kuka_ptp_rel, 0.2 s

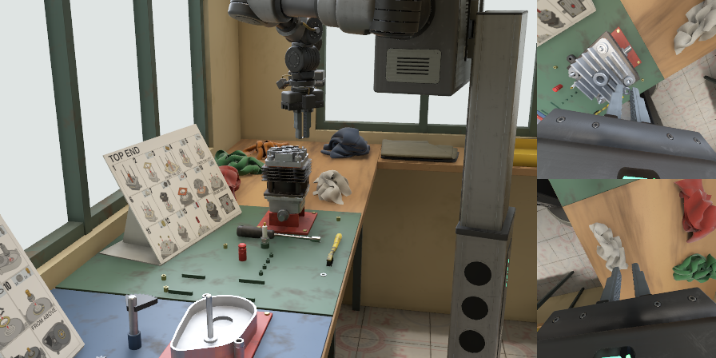R joints 103 41 -119 110 -68 3 -124, 489 -311 1088, 0 0 -100, 98 18 0, 20. L joints 94 -10 -108 100 -71 1 -18, 397 -53 1063, 0 0 -100, -60 -80 0, 14. Torso joints 921. Base. Camera -261 1545 1435, 41 -87 -28, -90 -43 -1

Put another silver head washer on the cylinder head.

R: PTP_REL {A1 0.01, A2 0.10, A3 -0.01, A4 0.04, A5 0.02, A6 -0.02, A7 -0.06}
L: PTP_REL {A1 0.02, A2 -0.19, A3 0.09, A4 0.01, A5 -0.10, A6 0.02, A7 0.20}
L: GRIP(12.5)
